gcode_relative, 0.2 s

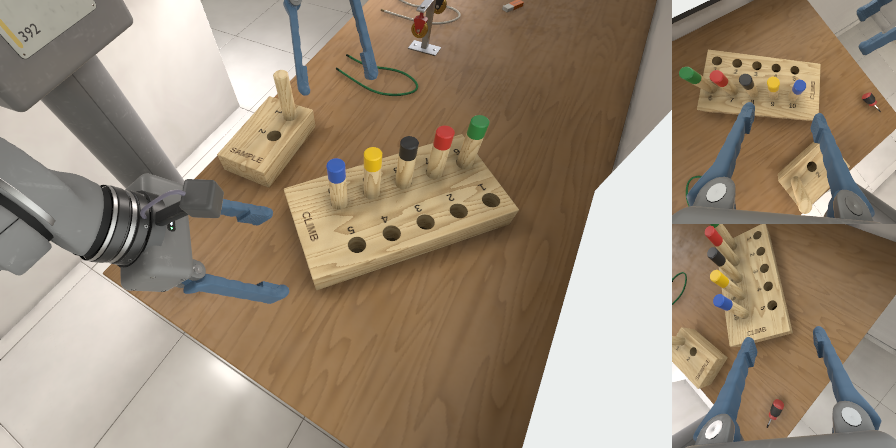R 654 -242 1044, 36 43 -83, 60 -79 -14, 90. L 633 46 1090, 34 -43 -84, -78 -62 0, 90. Camera 836 -376 1427, -26 45 -85, 92 39 -7

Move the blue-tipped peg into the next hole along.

T2 G91 G1 X-4.2 Y9.0 Z0.1
